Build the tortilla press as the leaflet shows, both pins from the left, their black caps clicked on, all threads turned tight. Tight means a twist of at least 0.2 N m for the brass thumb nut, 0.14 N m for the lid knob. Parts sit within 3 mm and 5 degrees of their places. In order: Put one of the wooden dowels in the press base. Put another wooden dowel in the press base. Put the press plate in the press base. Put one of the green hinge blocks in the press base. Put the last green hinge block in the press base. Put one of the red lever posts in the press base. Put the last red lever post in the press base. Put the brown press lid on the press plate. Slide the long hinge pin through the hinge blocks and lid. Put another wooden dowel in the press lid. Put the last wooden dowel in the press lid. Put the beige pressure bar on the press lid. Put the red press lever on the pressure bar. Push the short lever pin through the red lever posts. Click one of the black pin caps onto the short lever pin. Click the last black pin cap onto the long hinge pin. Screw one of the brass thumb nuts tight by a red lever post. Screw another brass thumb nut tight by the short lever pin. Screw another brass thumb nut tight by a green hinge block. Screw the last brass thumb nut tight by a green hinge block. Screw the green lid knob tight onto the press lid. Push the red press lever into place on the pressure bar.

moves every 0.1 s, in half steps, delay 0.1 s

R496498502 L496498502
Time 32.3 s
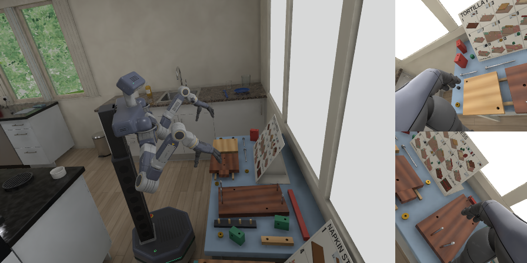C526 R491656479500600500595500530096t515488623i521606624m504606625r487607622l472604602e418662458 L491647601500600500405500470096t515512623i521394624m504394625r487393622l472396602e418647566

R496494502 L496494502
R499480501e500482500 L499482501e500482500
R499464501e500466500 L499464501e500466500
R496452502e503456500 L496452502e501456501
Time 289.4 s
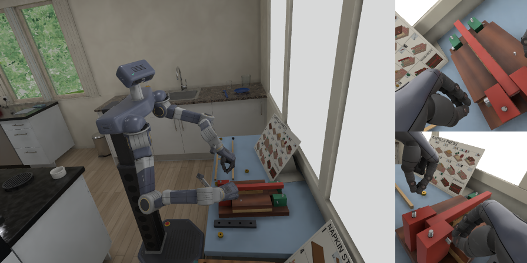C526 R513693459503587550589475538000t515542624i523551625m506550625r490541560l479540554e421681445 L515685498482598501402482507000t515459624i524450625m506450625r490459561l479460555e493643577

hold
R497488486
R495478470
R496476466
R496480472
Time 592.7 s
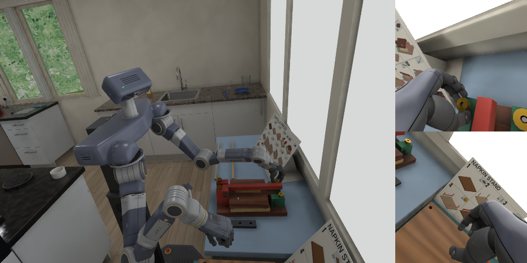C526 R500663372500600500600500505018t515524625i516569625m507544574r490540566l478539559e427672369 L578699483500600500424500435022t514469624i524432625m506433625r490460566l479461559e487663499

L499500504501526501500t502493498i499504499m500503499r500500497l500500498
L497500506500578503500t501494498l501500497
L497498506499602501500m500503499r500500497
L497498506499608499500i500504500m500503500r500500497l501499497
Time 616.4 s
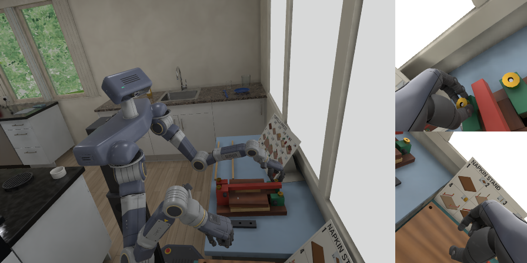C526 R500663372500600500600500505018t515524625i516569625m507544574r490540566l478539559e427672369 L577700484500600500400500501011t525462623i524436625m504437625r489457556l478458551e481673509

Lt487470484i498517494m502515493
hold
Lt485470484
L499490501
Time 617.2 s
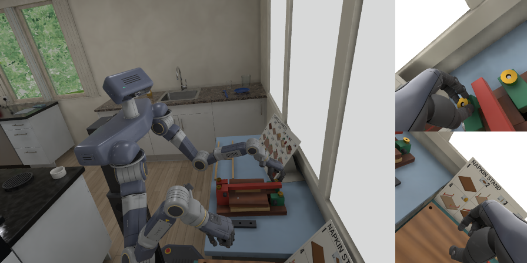C526 R500663372500600500600500506018t515524625i516569625m507544574r490540566l478539559e427672369 L577698485498600501400498504011t524462623i525437625m504435626r489457556l478458551e481673510

L499458501t500501500i500499500m500501499
L493490504t505521505i501488502m499487503r500501502l500501502
L500498503t500523504i501488502m500486503r500501504l500501503
Lt495516502i500493501m501493501r500502507l501502506
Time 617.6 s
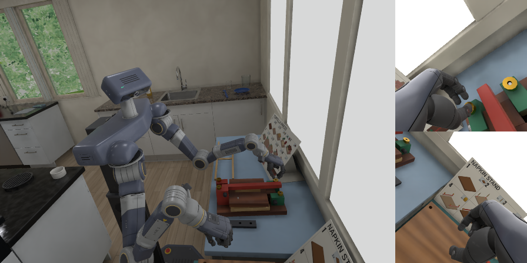C526 R499663372500600500600500505018t515524625i516569625m507544574r490540566l478539559e427672369 L577692485501600500400500505016t522465623i524434625m505434625r490458557l478458552e483672510

Lt495508500l501501503
Lt496503500m501500500r500500504l501502503
Lr500500502l501501503
Lr500500502l501501503
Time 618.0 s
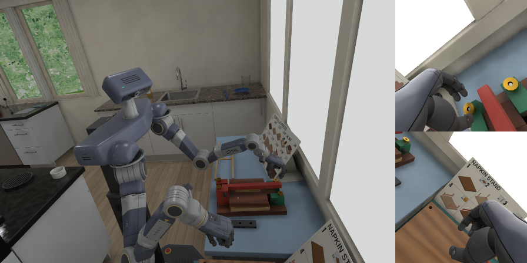C526 R500663372500600500600500505018t515524625i516569625m507544574r490540566l478539559e427672369 L578692484500600500400500505031t516476624i524430626m506430625r490459563l478461556e483671510

L497492503500502500500i499500500
L497480506r500500501l500500501
L499490507r500501501l500500501
L499514507500502500500
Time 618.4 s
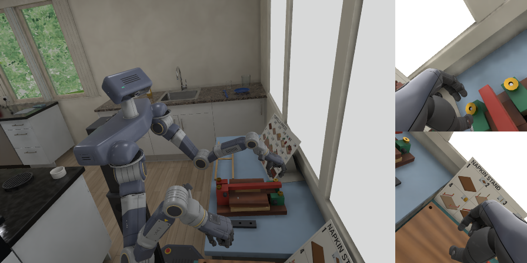C526 R500663372500600500600500505018t515524625i516569625m507544574r490540566l478539559e427672369 L577690485500600500400500506032t515477624i523430626m506430625r490459565l479461559e484671510

L497520506
hold
hold
hold
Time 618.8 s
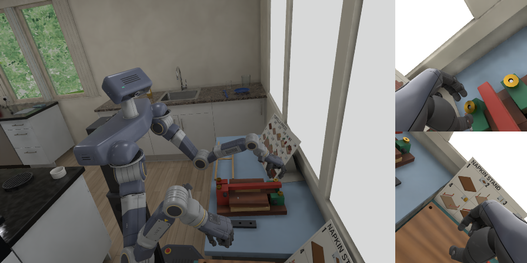C526 R500663372500600500600500505018t515524625i516569625m507544574r490540566l478539559e427672369 L577693486500600501400500507032t515477624i523430626m506430625r490460566l479461560e483672510

L497512503
L499526501497500500500
L500532503
L500526503
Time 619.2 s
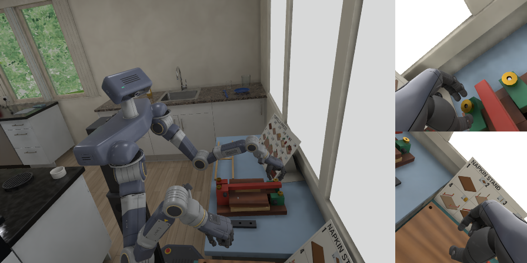C526 R500663372500600500600500505018t515524625i516569625m507544574r490540566l478539559e427672369 L577697485500600500400500507032t515477624i523430626m506430625r490460566l479461560e482673510

L499516504
hold
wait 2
Lt500498500i500502500m500501500
Lt500489498i500506499m500506499r500499498l500499499
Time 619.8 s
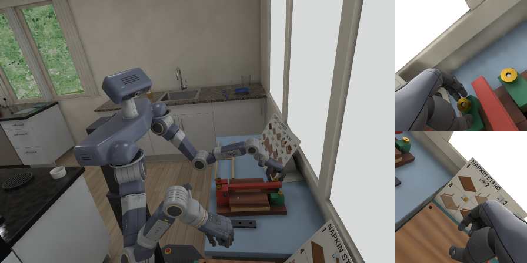C526 R500663372500600500600500505018t515524625i516569625m507544574r490540566l478539559e427672369 L578700486500600499400500507032t515477624i523430626m506430625r490460566l479461560e481673511

Lt500497499i500502499m500502499r500499500l501500500
Lt501488497i500506498m500506498r500500499l500500499
L497498500500476500500t501490497i499506498m500506498r500500497l501500497
L499498499501434501500t500496500i500503500m500502500
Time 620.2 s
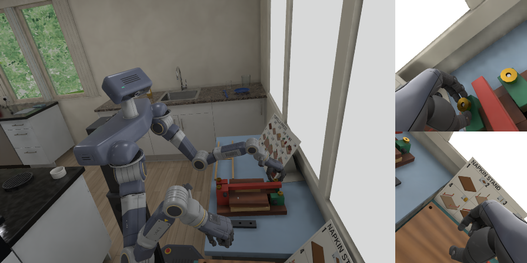C526 R500663372500600500600500505018t515524625i516569625m507544574r490540566l478539559e427672369 L578700486500600499400500507022t516470623i523434625m506434624r490459565l479461559e481673511

L500498497503404500500t500496500i499503500m500502500r500500497
L500498500501392499500t502496500r500500497l501499498
L499498501501410499500t503490497i499505499m500505498l500500498
L499498501501452499500t506479492i499510497m499509496r500500497l500500498
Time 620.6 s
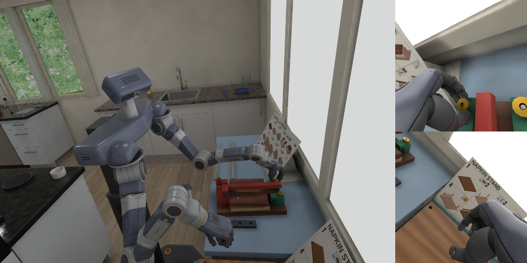C526 R500663372500600500600500505018t515524625i516569625m507544574r490540566l478539559e427672369 L578700485500600500415500447020t513470624i523435625m506435625r490460561l479460556e485667502

L497498503t505475490i499512496m499512495r500499497l500500498
Lt505477491l500499498
Lt505474489i498512496m500514494r500499498l500499498
Lt506471487i497514495m500516493r500499498
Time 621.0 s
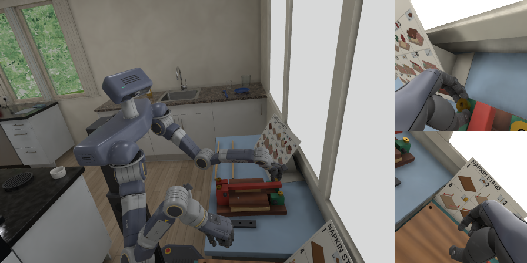C526 R500663372500600500600500505018t515524625i516569625m507544574r490540566l478539559e427672369 L578700485500600501428501430016t514467623i524437624m506435624r490459558l479460553e487663499

Ll500499499
Lt506469486i497516494m499518492r500499499l500499499
Lr500499499
L497498503499514501500
L497498503499548501500
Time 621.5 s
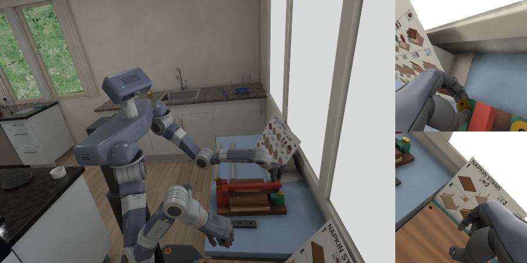C526 R500663372500600500600500505018t515524625i516569625m507544574r490540566l478539559e427672369 L578700485500600501427500432016t515467623i523438624m507435624r490458556l478458551e487663499

L496498504499558499500
L497496503500534497500
Lt500468485i498517494m499514494
hold
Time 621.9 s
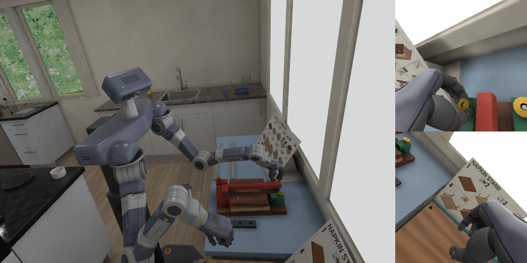C526 R500663372500600500600500505018t515524625i516569625m507544574r490540566l478539559e427672369 L578700486500600501410500456015t521468623i523437625m507438624r490457556l478458551e483669503

hold
L499498501500530500500t498469486
L499498501500554500500
L499498501499540499500t496469486
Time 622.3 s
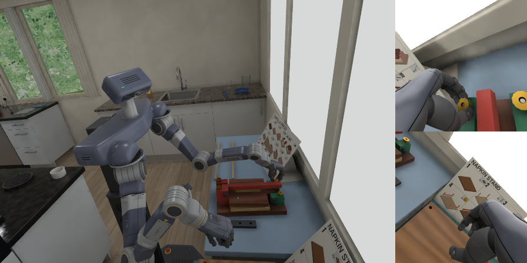C526 R500663372500600500600500505018t515524625i516569625m507544574r490540566l478539559e427672369 L578700486500600501403500474015t523467623i523436625m506439624r490457556l478458551e482672506

hold
Lt491469486m499511495
L497496497500502500500
Lt490469485
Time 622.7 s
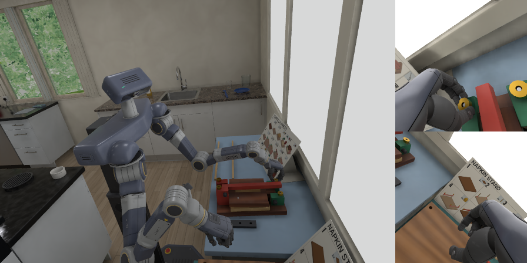C526 R500663372500600500600500505018t515524625i516569625m507544574r490540566l478539559e427672369 L578700486500600500402500480014t524467623i522436625m505440624r490457556l478458551e481672507

L499498499
Lt496478491i499515495m501509496
Lt497492498i500505499m500503499
Lt500501500i500499500m500499500
Lt499502500i500498500m500498500
Lt499502500i500497500m500497500
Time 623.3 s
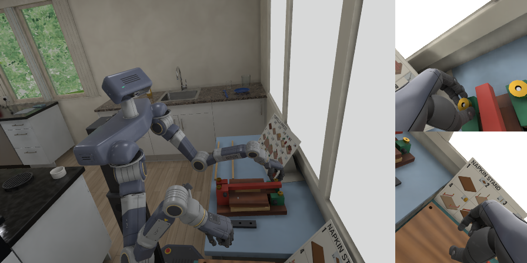C526 R500663372500600500600500505018t515524625i516569625m507544574r490540566l478539559e427672369 L578699486500600500402500481017t524468624i522434626m505438624r490457556l478458551e481672507

hold
L499498501500494500500i500499500
L497498503500468500500i500502500
L496500502500446500500t491499501i501504500m502498501r500502510l501503509
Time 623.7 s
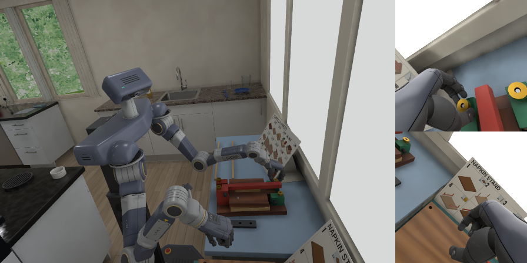C526 R500663372500600500600500505018t515524625i516569625m507544574r490540566l478539559e427672369 L578699485500600500403500476021t524470624i522432625m505436624r490457556l478458551e481672507

L497500500500460500500t491498501i501505500
L499498501i501505500
L499498504500498500500t499495499i500503499m500503499
Lt502481493i499509497m499510496r500500498l500499498
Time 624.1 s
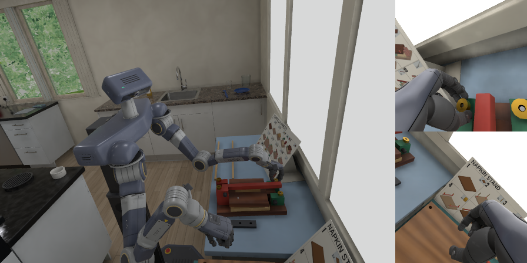C526 R500663372500600500600500505018t515524625i516569625m507544574r490540566l478539559e427672369 L578699485500600500411500454020t516470625i524436626m506434625r490459566l479461560e483669503

Lt503469486i498515494m499516493r500500497l501500497
Lt503466483i497517493m499517492l501500497
Lt503466484i497518494r500500497l501499497
Lm500517493r500500497l501500497
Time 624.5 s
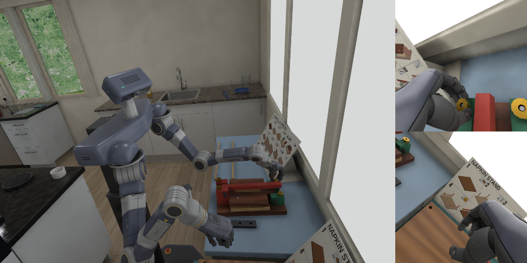C526 R500663372500600500600500505018t515524625i516569625m507544574r490540566l478539559e427672369 L578700485500600500411500455015t518466624i524437625m505436624r490460562l479461556e483669503

Li497518494l500500498
Lr500500497l500500498
L497498503500506500500
L497500503500534500500
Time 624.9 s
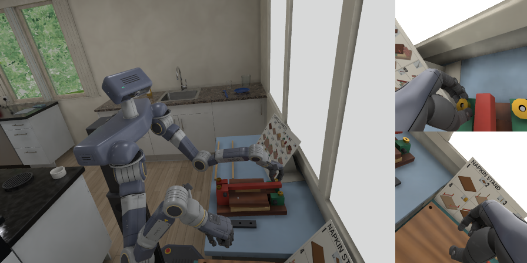C526 R500663372500600500600500505018t515524625i516569625m507544574r490540566l478539559e427672369 L578699485500600501410500456015t519467624i523437626m506436625r490460559l479461553e483669503

L497498506500560500500t502467484i498518493r499499498l500499498
L497498506500546500500
hold
Lt495468485m500513494r500499499l500499499
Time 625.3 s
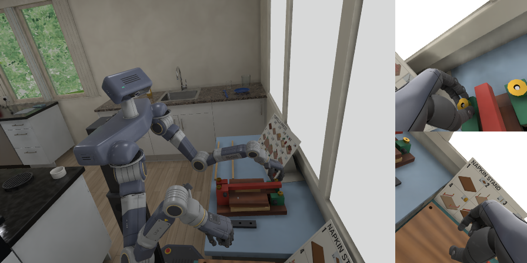C526 R500663372500600500600500505018t515524625i516569625m507544574r490540566l478539559e427672369 L578699486500600501401500484013t524466624i524437625m506439624r490459557l479460552e481672507

hold
L499498501497506500500
L499498501499528501500t494468485r500499499
L497498503500548500500
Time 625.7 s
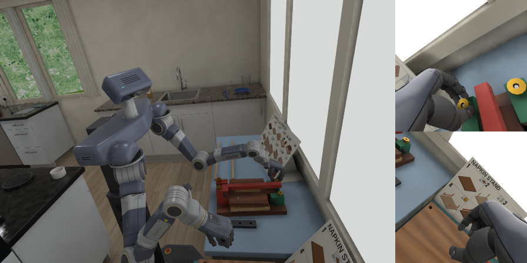C526 R500663372500600500600500505018t515524625i516569625m507544574r490540566l478539559e427672369 L578700486500600500400500492012t525465624i524438625m505438624r490458556l478459551e481673508

L499498501499536499500t492469485
L497498500499514499500
Lt488470485
hold
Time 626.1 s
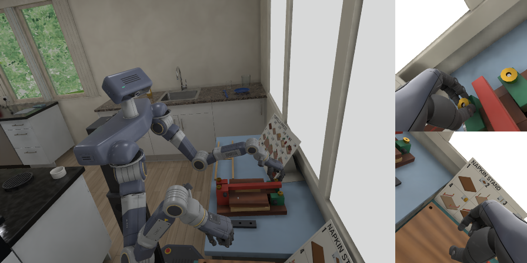C526 R500663372500600500600500505018t515524625i516569625m507544574r490540566l478539559e427672369 L578700486500600500400500508011t528464623i524437625m505440624r490457556l478459551e481674510

L497496500t486470485
L497486500
L497474500
L499464499500502500500t484471485
L499456499t490476489i498514495m500510495
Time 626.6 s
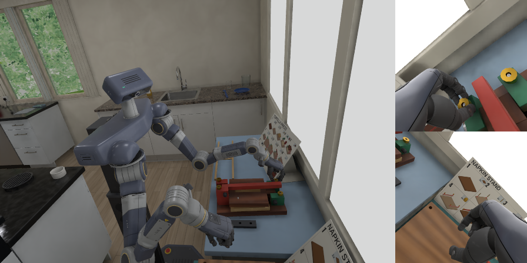C526 R500663372500600500600500505018t515524625i516569625m507544574r490540566l478539559e427672369 L578699486499600500400499508011t527464623i524437626m505439625r490457556l478459551e481673510

L499452499t495492498i499505499m500504498
L499458501t500501500i500499500m500500499
L503464503t500502500i500498500m501499499
L496494504t499513502i500491501m501491501r500501502l500501501
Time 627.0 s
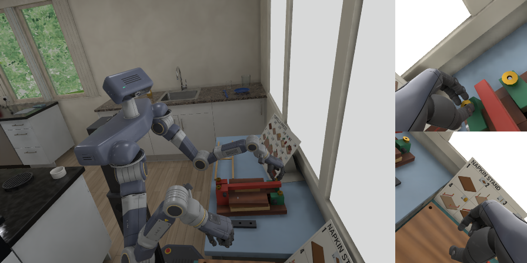C526 R500663372500600500600500505018t515524625i516569625m507544574r490540566l478539559e427672369 L578693485501600500400501508006t524460622i524439625m505440624r490457556l478459551e483672509

Lt494513502i500492500m501491501r500501504l500501503
Lt492510501i500495500r500503505l501503504
Lt493506500r500501506l501501506
Lt495503500
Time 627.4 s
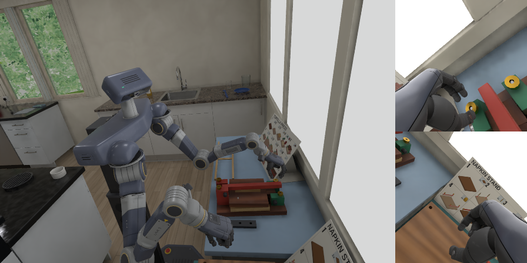C526 R500663372500600500600500505018t515524625i516569625m507544574r490540566l478539559e427672369 L578692485500600500400500508029t521474624i524430626m506431625r490459559l478460554e483671509

L496498502r500499503l500500502
Lr500500502l500500502
L499494501t499500500r500500502
L497484503
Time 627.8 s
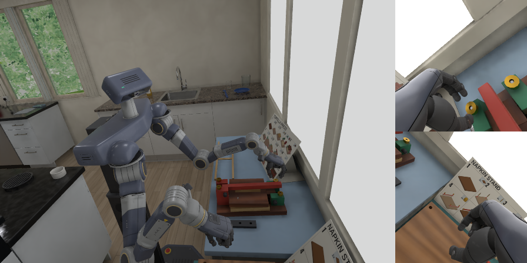C526 R500663372500600500600500505018t515524625i516569625m507544574r490540566l478539559e427672369 L578692485500600500400500508032t516477624i524430626m506430625r490459564l479461558e483671509

L497488503500498500500r500500501
L497510503
L497522500500498500500
hold
